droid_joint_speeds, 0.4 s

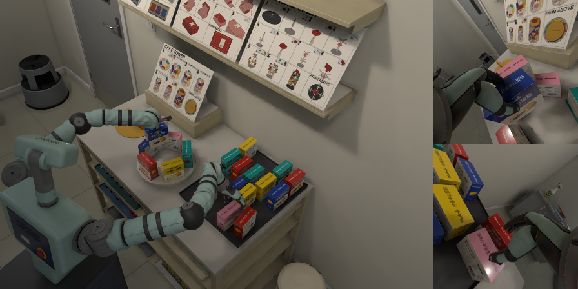R joints 102 74 -100 84 104 -104 146, 580 -448 144, 0 0 -100, 17 -99 0, 59, tips 13 4 104, 18 75 105, 4 76 105. L joints 123 21 -111 50 124 -101 150, 677 66 229, 18 -9 -98, -43 -91 0, 40, tips 13 -13 104, 17 -66 105, 4 -66 105. Torso joints 201. Base. Camera -260 -926 1417, 60 41 -69, 57 -82 1

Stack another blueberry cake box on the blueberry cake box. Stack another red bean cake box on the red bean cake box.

[-0.02, -0.10, -0.12, -0.60, 0.21, -0.01, -0.07, 0.26, 0.000, 0.000, 0.000, 0.000, 0.000, 0.000, 0.000, 0.000, 0.000, 0.00, 0.00, 0.00, 0.01, 0.00, 0.00, 0.00, 0.68, 0.000, 0.000, 0.000, 0.000, 0.000, 0.000, 0.000, 0.000, 0.000, 0.000, 0.000, 0.000, 0.000]
